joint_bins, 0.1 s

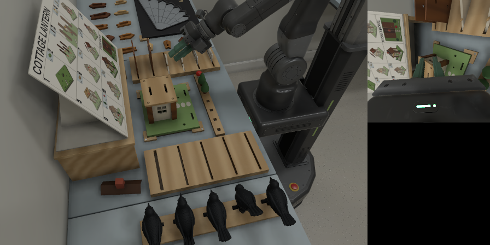R joints 0 -1 125 -3 4 84, 452 -63 158, 79 0 -61, -60 -16 -78, 20. Torso joints 326. Base. Camera 569 724 763, -11 -62 -77, -98 20 -2

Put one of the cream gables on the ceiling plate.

133 130 120 130 145 123 46 128 128 128 128
